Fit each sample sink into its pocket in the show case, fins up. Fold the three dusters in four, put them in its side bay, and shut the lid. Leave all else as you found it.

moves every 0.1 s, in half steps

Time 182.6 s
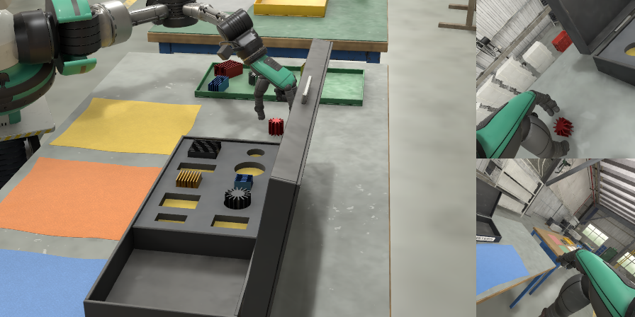C526 R338603540517591461535458416096t515488623i521606624m504606625r487607622l472604602e246601606 L521670640500600500408500539054t514488625i523419626m507419625r490460566l479461560e462631727

L500512500
L500512500
L500510500
L500508500
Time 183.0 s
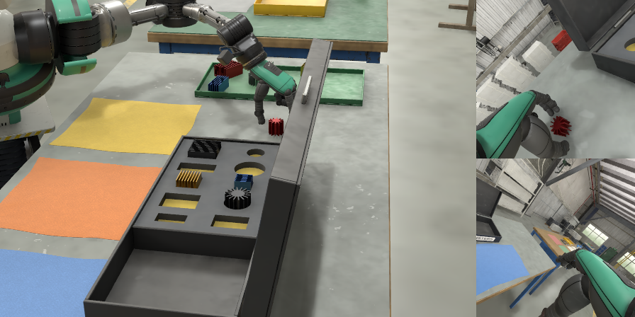C526 R338603540517591461535458416096t515488623i521606624m504606625r487607622l472604602e246601606 L521673640500600500408500539054t514488625i523419626m507419625r490460566l479461560e462631728

L500506500
hold
hold
Lm500501500
Lt501495500i500505500m500505500
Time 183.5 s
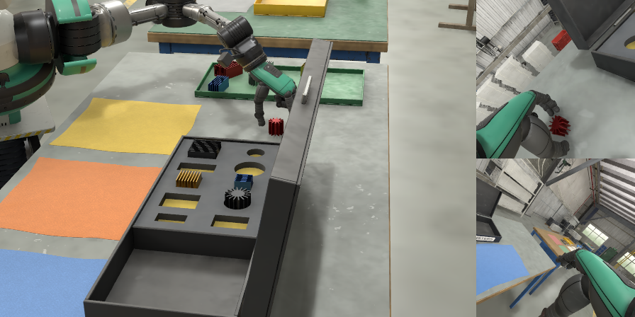C526 R338603540517591461535458416096t515488623i521606624m504606625r487607622l472604602e246601606 L521674640500600500408500538054t515488625i523419626m507419625r490460566l479461560e462631728

hold
Lt500495500i500505500m500505500
Lt500496500i500506500m500505500
Lt500496500i500506500m500505500
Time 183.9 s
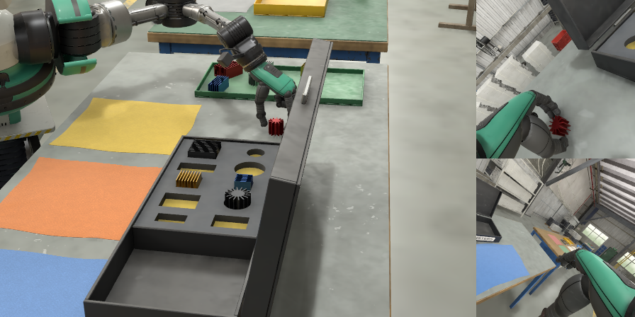C526 R338603540517591461535458416096t515488623i521606624m504606625r487607622l472604602e246601606 L521674640500600500408500538040t515482625i523427626m507427625r490460566l479461560e462631728

Lt500496500i500506500m500505500
Lt500495500i500506500m500505500
Lt500495500i500506500m500505500
Lt500495500i500506500m500505500
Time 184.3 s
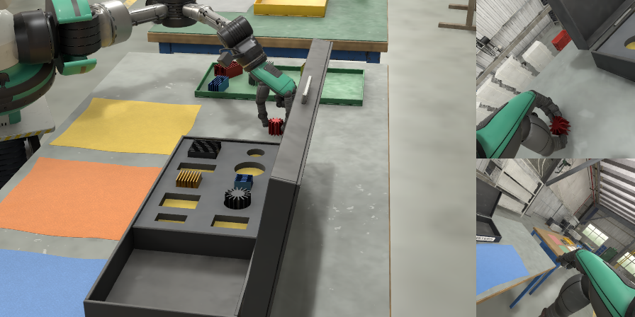C526 R338603540517591461535458416096t515488623i521606624m504606625r487607622l472604602e246601606 L521674640500600500408500538030t515478625i524433626m507433625r490460566l479461560e462631728

Lt500500499i500501500m500505500
Lt500496499i500504499m500501499
Lt501490498i500505498m500502498r500500499l500500499
Lt501487498i499506499m500502499r500500497l500500497
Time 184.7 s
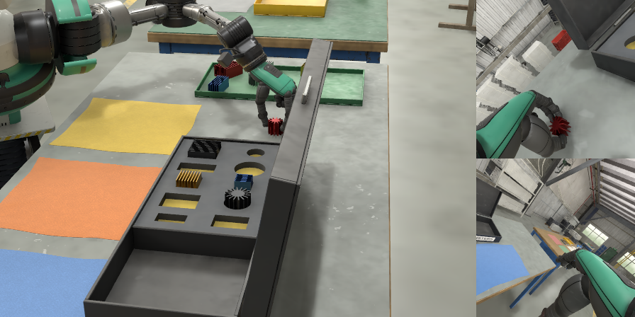C526 R338603540517591461535458416096t515488623i521606624m504606625r487607622l472604602e246601606 L521674640500600500408500538028t515477624i524434626m507434625r490460565l479461559e462631728

Li499506499m500503499l501500497
Li499507498r500500497
Lm499504499r500500497l501499497
hold
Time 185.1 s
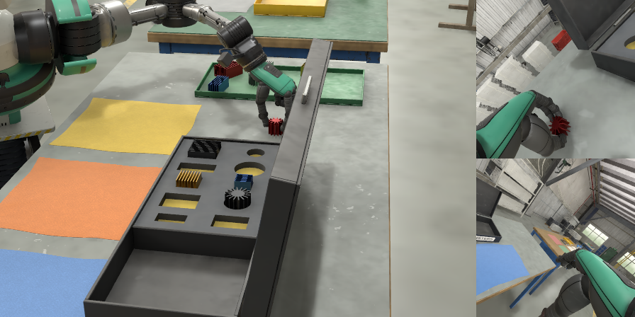C526 R338603540517591461535458416096t515488623i521606624m504606625r487607622l472604602e246601606 L521674640500600500408500538028t514476625i524434626m506434625r490460561l479460555e462631728

Lt502489498r500500497l500500498
Lr500500497l500500498
L500490500l500500498
L499476498r499499498l500499498
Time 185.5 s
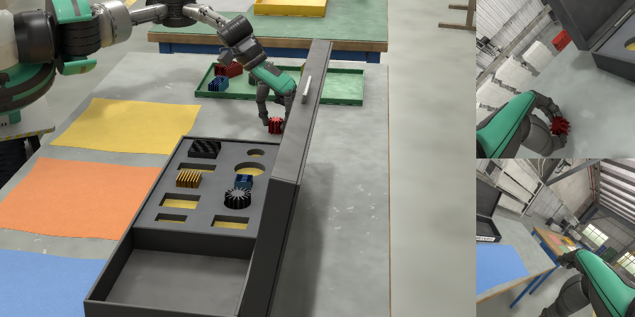C526 R338603540517591461535458416096t515488623i521606624m504606625r487607622l472604602e246601606 L521673640500600500408500539028t515476625i524434626m506434625r491460558l479460553e462631728

L499460494
L496448487500498500500
L489448474r500499499l500499499
L484458459500496500500
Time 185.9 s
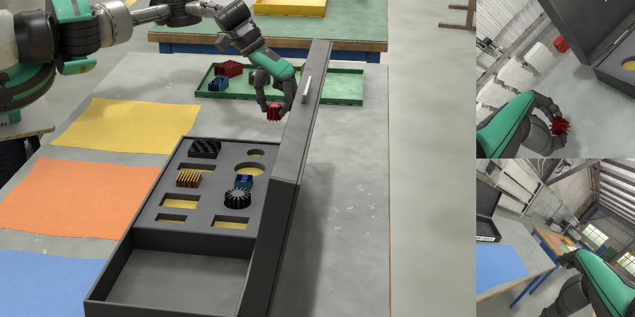C526 R338602540517591461535458416096t515488623i521606624m504606625r487607622l472604602e246601606 L519662636500600500407500537028t515477625i524434626m506434625r490459557l478459551e464630725

L479468448500494500500
L476476443500494500500t502488497r500499499
L475478441500494500500
L476478438500494500500
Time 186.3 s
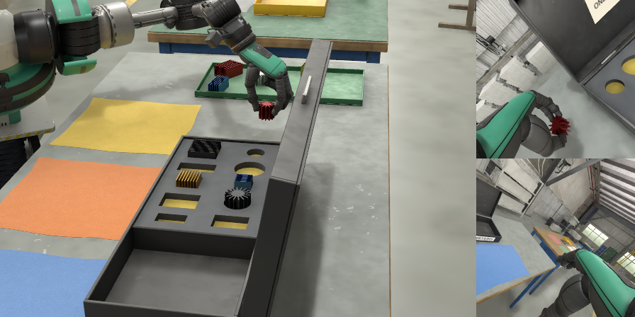C526 R338603540517591461535458416096t515488623i521606624m504606625r487607622l472604602e246601606 L514657624500600500406500533027t515476624i524434626m506434625r490458556l478458551e471629715

L478482437500496500500
L482488435500496500500
L486494436500496500500
L490498434500496500500
